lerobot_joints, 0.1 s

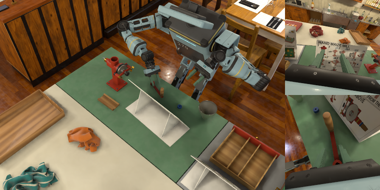R joints 108 43 -99 125 -116 43 19, 430 -35 48, 21 60 -77, 94 -33 -1, 40. L joints 108 73 -48 136 -119 73 53, 507 286 366, 90 -17 -40, -19 -98 1, 50. Torso joints 398. Base. Camera 1483 800 1501, -47 -44 -76, -68 74 0
{"right_j1.pos": 107.6, "right_j2.pos": 43.2, "right_j3.pos": -98.7, "right_j4.pos": 125.0, "right_j5.pos": -116.3, "right_j6.pos": 43.2, "right_j7.pos": 18.6, "right_grip.pos": 37, "left_j1.pos": 108.4, "left_j2.pos": 72.9, "left_j3.pos": -48.0, "left_j4.pos": 135.6, "left_j5.pos": -119.5, "left_j6.pos": 72.6, "left_j7.pos": 52.6, "left_grip.pos": 45, "t1.pos": 398.4, "forward.pos": 0.0, "left.pos": 0.0, "turn_left.pos": 0.0}

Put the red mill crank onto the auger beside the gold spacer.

{"right_j1.pos": 106.6, "right_j2.pos": 43.2, "right_j3.pos": -98.9, "right_j4.pos": 124.8, "right_j5.pos": -117.9, "right_j6.pos": 43.2, "right_j7.pos": 19.0, "right_grip.pos": 37, "left_j1.pos": 108.3, "left_j2.pos": 73.0, "left_j3.pos": -48.1, "left_j4.pos": 135.6, "left_j5.pos": -119.5, "left_j6.pos": 72.5, "left_j7.pos": 52.6, "left_grip.pos": 45, "t1.pos": 398.5, "forward.pos": 0.0, "left.pos": 0.0, "turn_left.pos": 0.0}
